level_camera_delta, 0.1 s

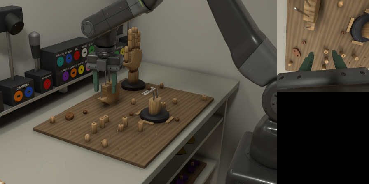R -100 464 1170, 0 100 0, 98 0 -19, 50. Base. Camera 585, 1 38 93, 100 -3 0

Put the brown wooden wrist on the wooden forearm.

R452516496500489500500 B500500500
